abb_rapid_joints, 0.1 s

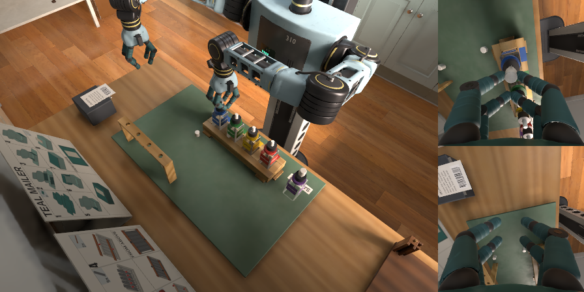R joints 110 75 -94 105 -81 104 44, 433 -363 1025, 0 0 -100, -98 21 0, 30, tips 18 -23 131, 19 23 131, -19 23 131, -19 -23 131. L joints 107 11 -94 107 -74 86 -100, 339 -42 977, 0 2 -100, -97 24 0, 13, tips 19 14 130, 19 -15 131, -19 -5 127, -19 6 127. Torso joints 651. Base. Camera 803 404 1659, -40 -40 -83, -71 70 1
T_ROB_R: MoveAbsJ [109.7,74.5,-93.5,105.3,-80.8,103.5,43.6], vmax, fine, tool0;
T_ROB_R: g_MoveTo 30.1;
T_ROB_R: Set_thumb [18.4,-22.9,130.9];
T_ROB_R: Set_index [18.6,23.4,130.9];
T_ROB_R: Set_middle [-18.6,22.9,131.0];
T_ROB_R: Set_ring [-18.6,-23.3,130.7];
T_ROB_L: MoveAbsJ [107.1,10.9,-93.9,106.8,-74.1,85.6,-99.5], vmax, fine, tool0;
T_ROB_L: g_MoveTo 13.4;
T_ROB_L: Set_thumb [18.8,14.5,130.4];
T_ROB_L: Set_index [18.6,-15.1,130.6];
T_ROB_L: Set_middle [-18.6,-5.2,127.1];
T_ROB_L: Set_ring [-18.6,5.7,127.1];
Set_torso [651.2];
Set_base [0.0,0.0,0.0];

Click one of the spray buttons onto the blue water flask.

T_ROB_R: MoveAbsJ [109.7,74.5,-93.6,105.2,-80.8,103.5,43.6], vmax, fine, tool0;
T_ROB_R: g_MoveTo 30.3;
T_ROB_R: Set_index [18.6,23.9,131.3];
T_ROB_R: Set_middle [-18.6,22.8,131.0];
T_ROB_R: Set_ring [-18.6,-23.2,130.7];
T_ROB_L: MoveAbsJ [106.4,11.0,-94.6,107.3,-75.1,84.7,-99.3], vmax, fine, tool0;
T_ROB_L: g_MoveTo 0.1;
T_ROB_L: Set_thumb [18.8,-1.2,124.2];
T_ROB_L: Set_index [18.6,10.0,118.5];
T_ROB_L: Set_middle [-18.6,8.3,119.8];
T_ROB_L: Set_ring [-18.6,-8.0,119.9];
Set_base [0.1,0.0,0.0];
